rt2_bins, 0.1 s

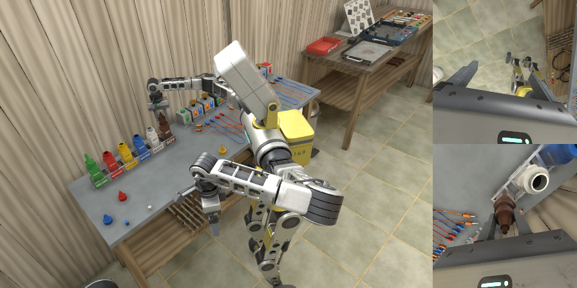R 471 -520 174, 0 0 -100, 100 2 0, 39. L 303 317 360, 0 0 -100, 0 -100 0, 110. Base. Camera 315 844 1095, -7 -75 -65, -98 17 -9

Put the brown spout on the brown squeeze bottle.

0 128 128 126 128 128 128 184 128 128 128 128 128 128 0 128 128 128
